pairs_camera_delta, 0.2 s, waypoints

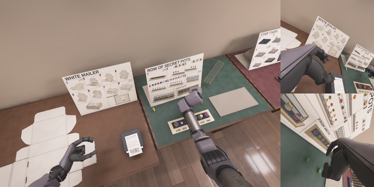R 387 28 903, 52 44 73, 3 -86 50, 12, tips 15 28 108, 22 65 110, 5 43 74, -11 40 66, -27 38 59. L -224 247 597, 83 -9 55, 47 62 -62, 48, tips 15 -16 124, 23 -78 126, 5 -78 125, -11 -40 66, -27 -37 59. Base. Head -17 60. Camera 877, 0 -50 -87

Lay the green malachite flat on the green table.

R: position x=+3 y=-2 z=+0 rotation rx=+0.1 ry=+0.1 rz=-0.1 grip=-1 thumb thumb_x=+0 thumb_y=+0 thumb_z=+0 index index_x=+0 index_y=+0 index_z=+0 middle middle_x=+0 middle_y=+0 middle_z=+0 ring ring_x=+0 ring_y=+0 ring_z=+0 little little_x=+0 little_y=+0 little_z=+0 | L: position x=+3 y=-1 z=+1 rotation rx=+0.0 ry=+0.1 rz=-0.1 grip=+1 thumb thumb_x=+0 thumb_y=+0 thumb_z=+0 index index_x=+0 index_y=+0 index_z=+0 middle middle_x=+0 middle_y=+0 middle_z=+0 ring ring_x=+0 ring_y=+0 ring_z=+0 little little_x=+0 little_y=+0 little_z=+0 | base forward=+0 left=+25 turn_left=+0.0
